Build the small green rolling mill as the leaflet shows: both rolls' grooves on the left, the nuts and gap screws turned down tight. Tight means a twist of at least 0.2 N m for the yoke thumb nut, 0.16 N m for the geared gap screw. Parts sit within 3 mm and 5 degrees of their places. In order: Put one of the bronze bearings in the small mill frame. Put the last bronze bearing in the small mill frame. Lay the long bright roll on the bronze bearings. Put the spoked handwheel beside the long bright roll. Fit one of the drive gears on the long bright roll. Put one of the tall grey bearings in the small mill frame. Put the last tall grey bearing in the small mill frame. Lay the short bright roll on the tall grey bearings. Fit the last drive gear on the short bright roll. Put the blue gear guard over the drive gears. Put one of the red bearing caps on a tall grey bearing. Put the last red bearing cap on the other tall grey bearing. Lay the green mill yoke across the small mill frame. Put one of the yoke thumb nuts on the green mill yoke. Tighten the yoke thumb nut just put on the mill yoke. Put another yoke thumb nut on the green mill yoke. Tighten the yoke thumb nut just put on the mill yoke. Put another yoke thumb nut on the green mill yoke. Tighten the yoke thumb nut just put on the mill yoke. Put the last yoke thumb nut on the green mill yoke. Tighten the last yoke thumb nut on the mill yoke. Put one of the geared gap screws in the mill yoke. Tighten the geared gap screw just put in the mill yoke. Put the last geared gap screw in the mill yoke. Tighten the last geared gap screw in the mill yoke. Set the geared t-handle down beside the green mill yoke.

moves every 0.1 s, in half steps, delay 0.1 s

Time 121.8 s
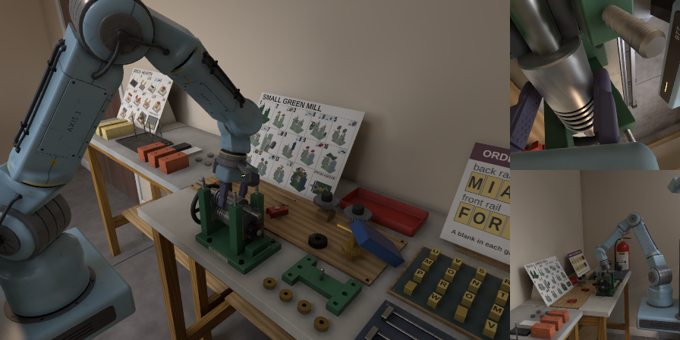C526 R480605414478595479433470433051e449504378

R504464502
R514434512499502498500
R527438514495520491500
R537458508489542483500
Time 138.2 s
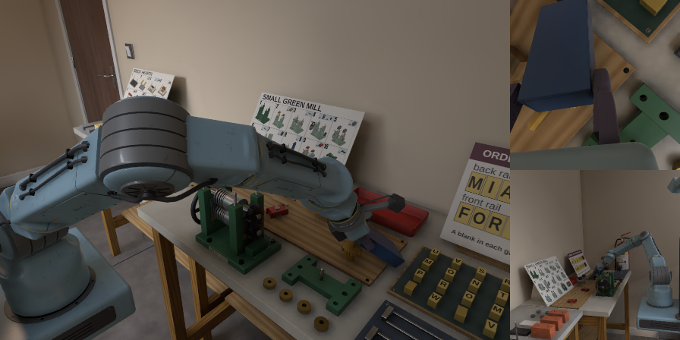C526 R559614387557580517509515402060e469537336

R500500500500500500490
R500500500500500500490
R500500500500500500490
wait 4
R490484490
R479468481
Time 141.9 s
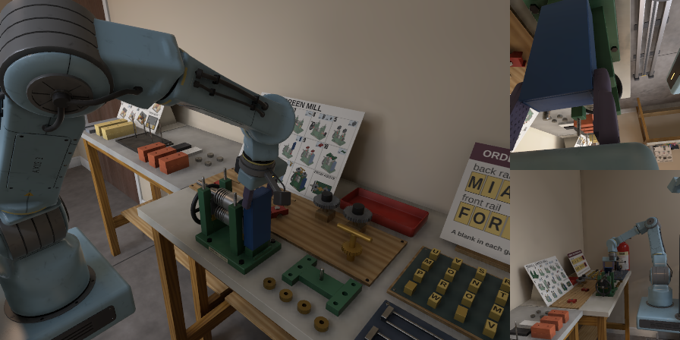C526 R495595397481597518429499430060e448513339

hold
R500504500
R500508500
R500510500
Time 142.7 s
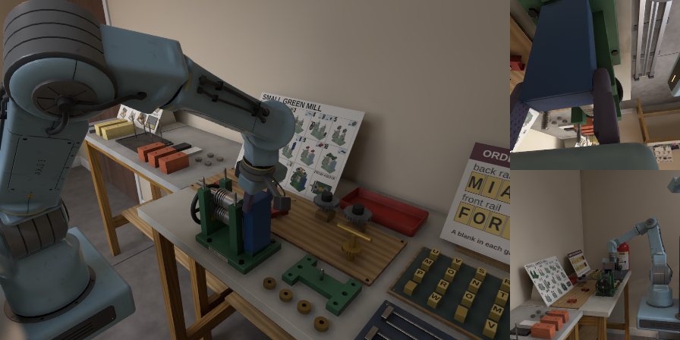C526 R495598397481597518429499430060e449514339

R498508504
R498508504
R498508501
R500508500
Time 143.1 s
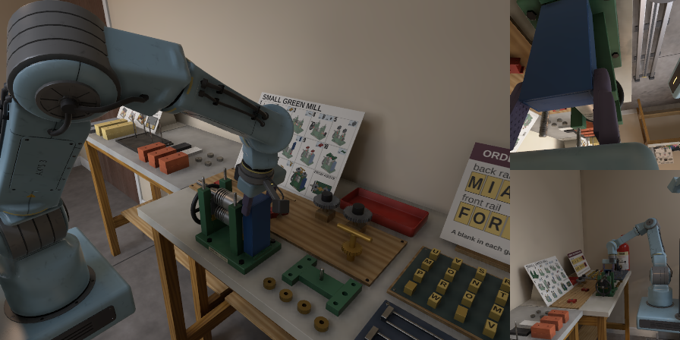C526 R495600398481597517429499430060e450515339

R500510500
R500510500
R502508499
R500500500
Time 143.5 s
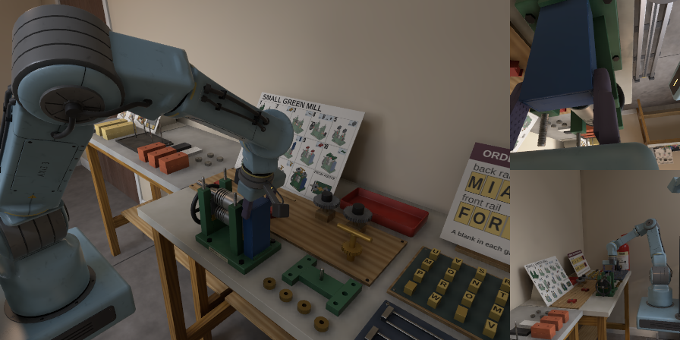C526 R495601398481597518429499430060e451515339

hold
hold
hold
hold
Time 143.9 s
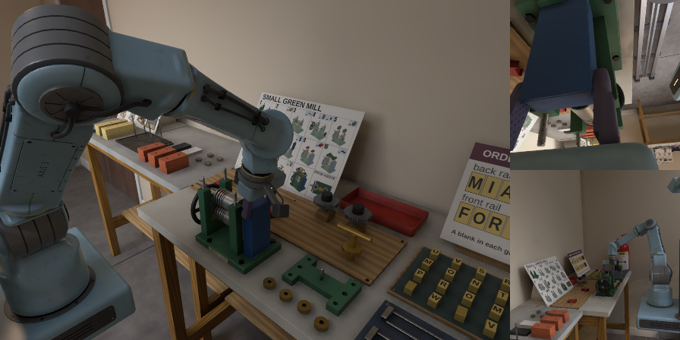C526 R495601398481597518429499430060e451515339

hold
R500500500500500500510
R500500500500500500508
hold
hold
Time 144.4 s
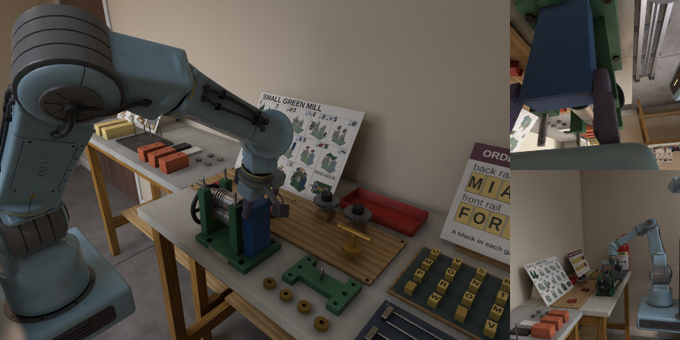C526 R495601398481597518429499430068e451515339

hold
R497498497
R498492494
R504462489
R511436488
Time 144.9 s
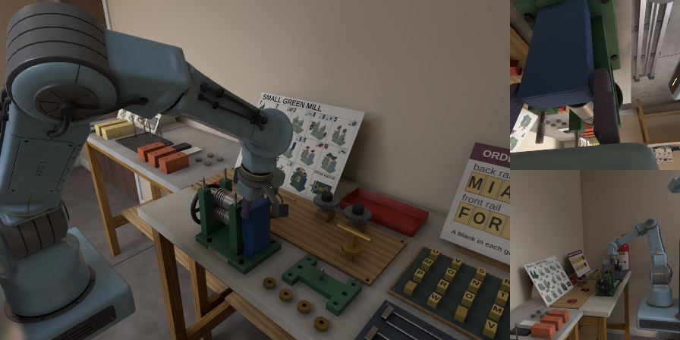C526 R495598396481597518429499430068e448514339

R507452492
R503486497
hold
hold
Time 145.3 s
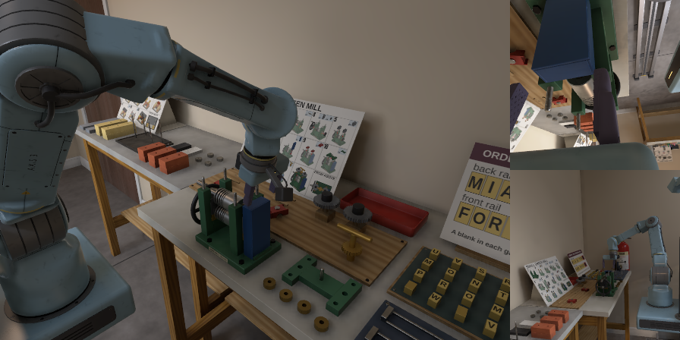C526 R496592395481597518429499430068e446512339

hold
Re494488518
Re488474536
Re485470542
Re487474544
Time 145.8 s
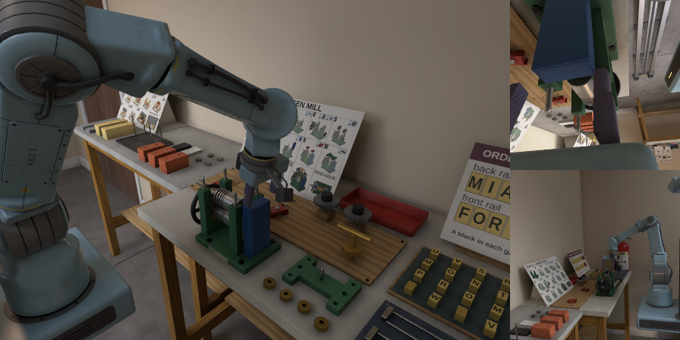C526 R496592395481597518429499430068e444507346

Re487478544
Re488478543
Re490480542
Re490484542
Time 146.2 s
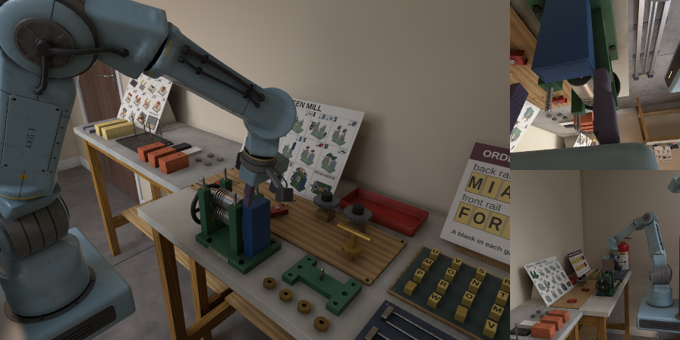C526 R496592395481597518429499430068e441503355

Re490486539
Re492488537
Re493488536
Re495490535
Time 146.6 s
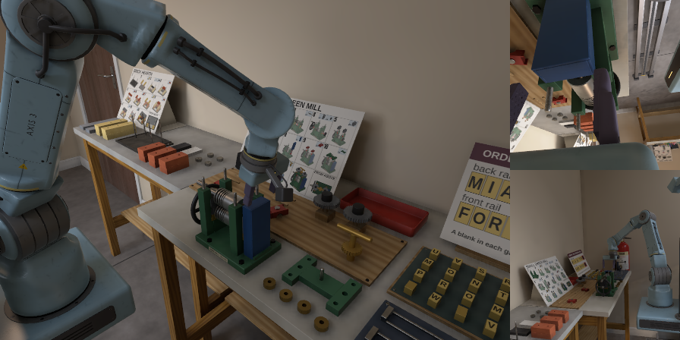C526 R496592395481597518429499430068e439500363

R500498500e495492535
Re493494533
Re495494532
Re497494528
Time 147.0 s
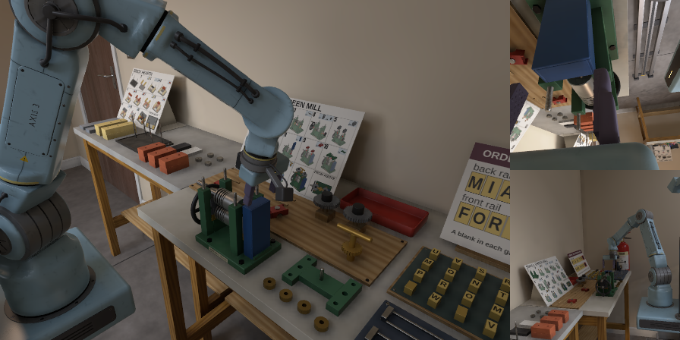C526 R496592395481597518429499430068e438498371

hold
hold
hold
hold
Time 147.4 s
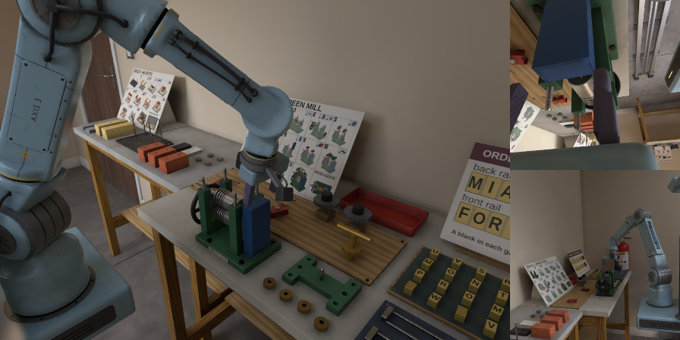C526 R496592395481597517429499430068e438498372

R514472537496506498460
R528444577492514496500
R534446601491516495500
R536464602489516493500
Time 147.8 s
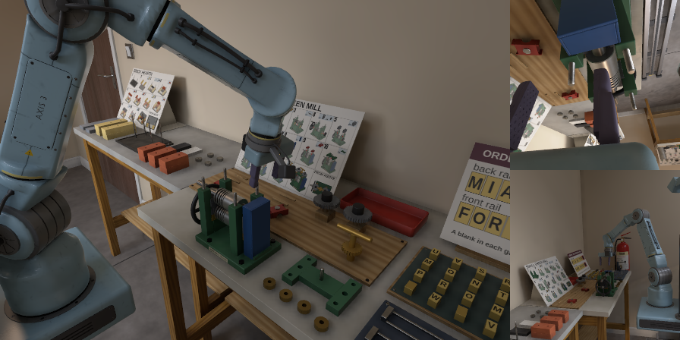C526 R501583409485598514423497436043e438498379

R537494604491516495500
R534524601491514495500
R530560579489516493500
R524588562491518492500
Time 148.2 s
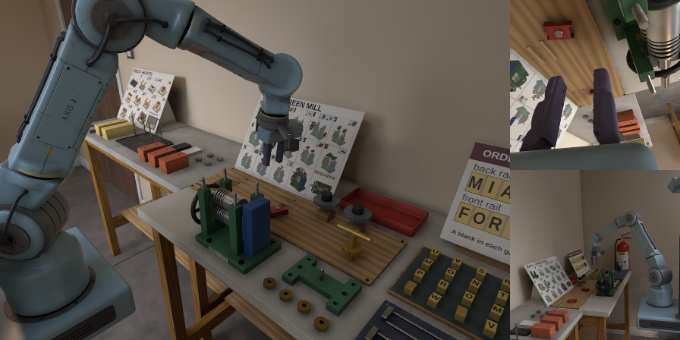C526 R508585428490599508417496444028e445502387

R519604549492516491500
R517608540492516491500
R516610539492516493500
R515602534492514493500
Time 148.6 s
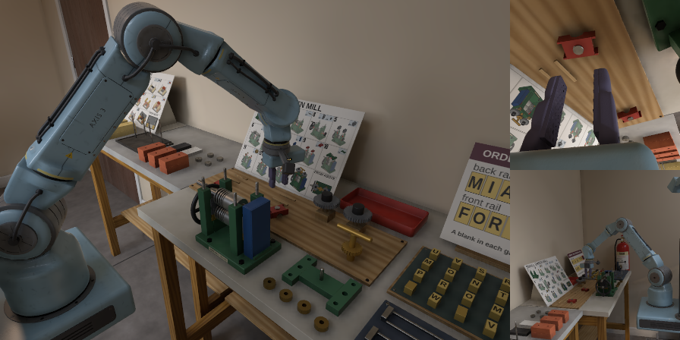C526 R512611440497600502410498457028e457514401

R508564519495508494500
R501522504
hold
hold
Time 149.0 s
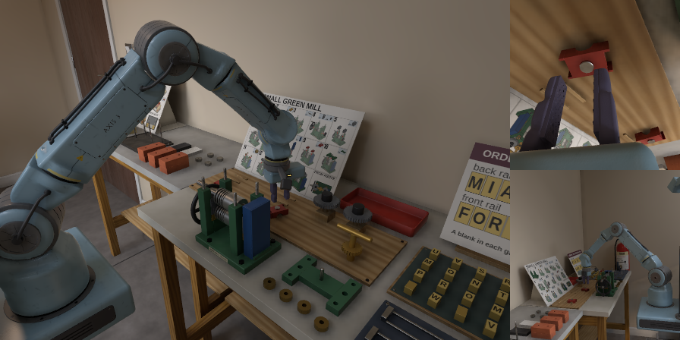C526 R513619442499600499408499460028e460518406

hold
hold
R496522511
R492542522501500502500
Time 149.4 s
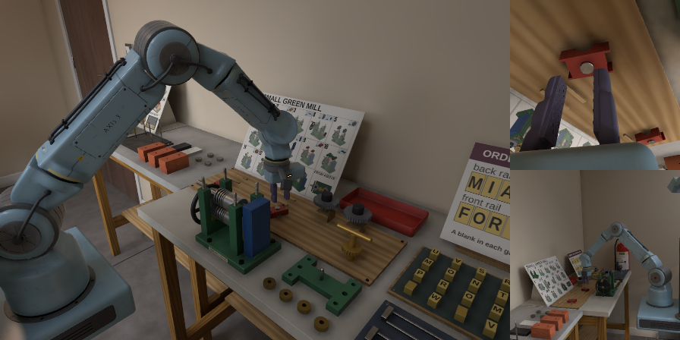C526 R513621443499600500408499460028e461519407

R496542521
R502532512
R504518505
hold
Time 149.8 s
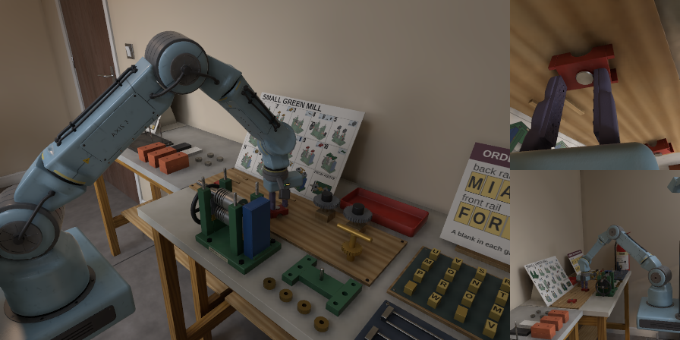C526 R513628446499600500408499460027e463523409

hold
R500502500498500501490
R500502500498500501490
R500504500500500500473
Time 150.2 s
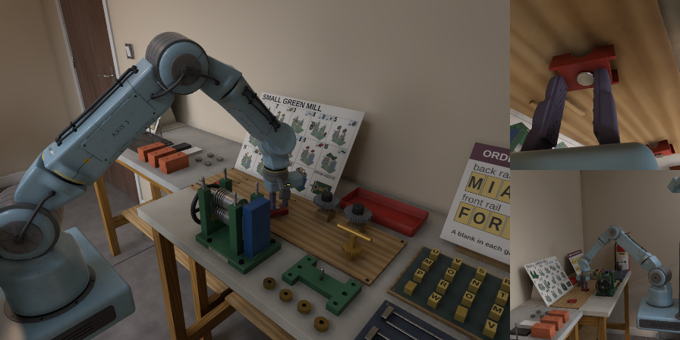C526 R513628446499600499408499460019e463523410

hold
hold
hold
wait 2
R499470498
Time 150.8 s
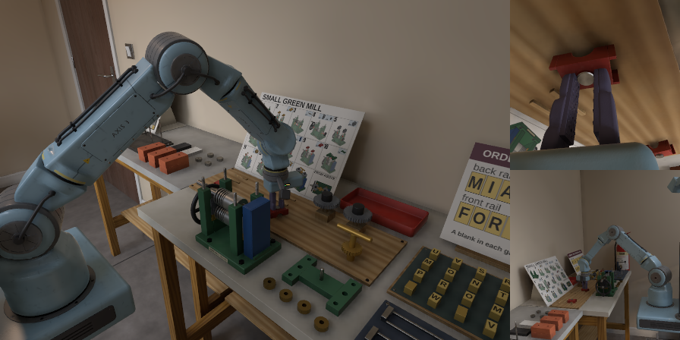C526 R513628446499600500408499460015e463523410

R497434497
R488404494500494500500
R477394490500488500500
R472388487500484500500
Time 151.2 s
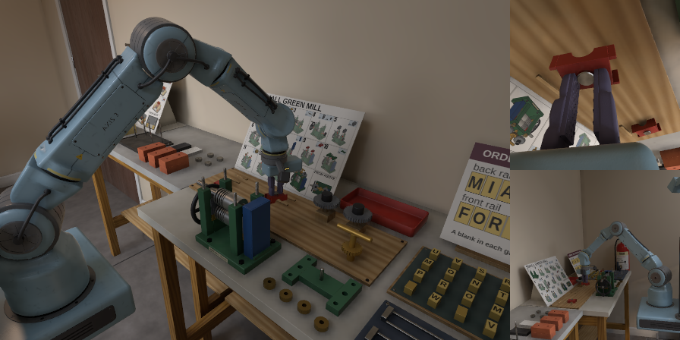C526 R510609445499600500410499456015e455513405

R470386485500484500500
R470388485500484500500
R466390483500484503500
R451402478500484503500
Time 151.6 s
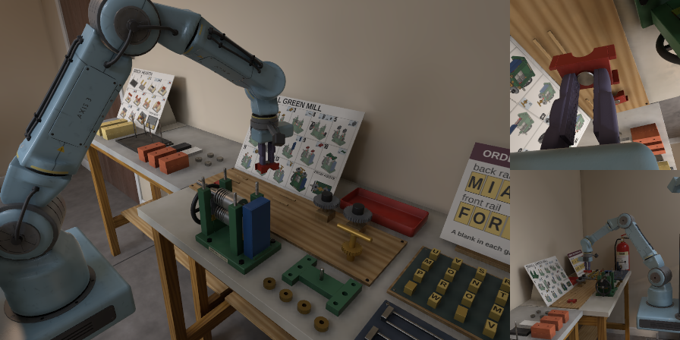C526 R504585442499600500416499445015e442502398

R435418470500482500500
R415446461500482500500
R401476454500482500500
R403510452500484500500
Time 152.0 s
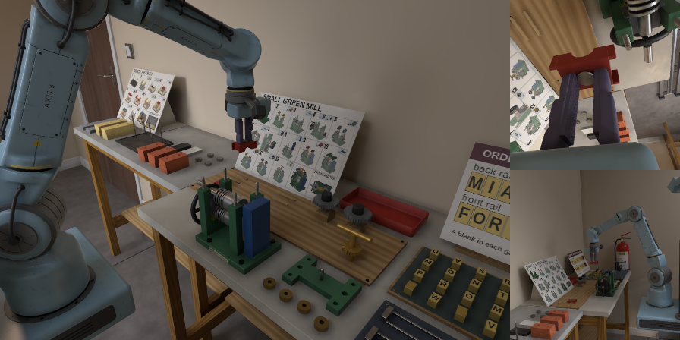C526 R486573434499600500424499435015e423492390

R411538456500486500500
R446574471498492501500
R479592486
R496562498
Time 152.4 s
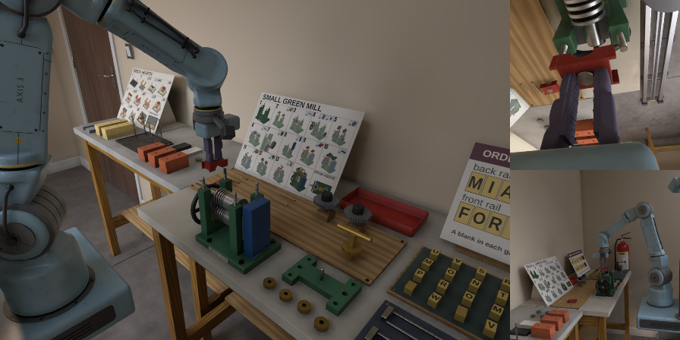C526 R474587427498600499429498430015e418490388

R496520498
R497500500502500499500
hold
hold
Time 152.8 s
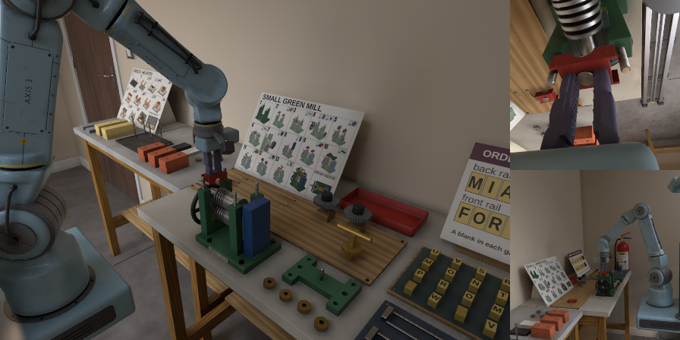C526 R473590427499600500429499430015e419491389

hold
R502502499
R502508499500498500500
R499510498
R499510498500498500500
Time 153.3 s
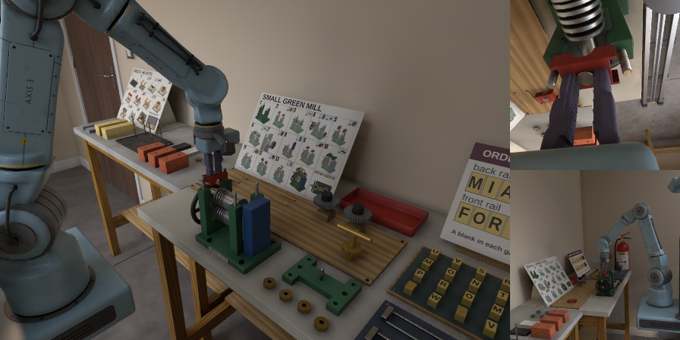C526 R473591427499600500429499429015e420491389

R500510500
R500510500
R498508501
R498508501
